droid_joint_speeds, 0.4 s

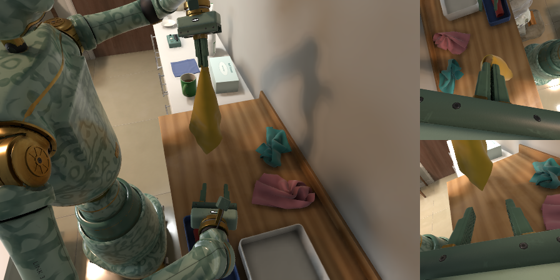R joints 13 48 -7 102 137 -80 -47, 443 -232 165, 23 92 -32, 97 -24 -1, 49. L joints 96 29 -59 95 141 -108 -13, 466 38 395, -2 -56 -83, -89 39 -25, 2. Torso joints 357. Base. Camera 371 -551 767, 12 63 -77, 98 -20 -1

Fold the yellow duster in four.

[0.00, 0.00, 0.00, 0.00, 0.00, 0.00, 0.00, 0.55, -0.02, -0.09, 0.06, -0.05, 0.06, -0.25, -0.51, 0.99, 0.000, 0.000, 0.000, 0.000]
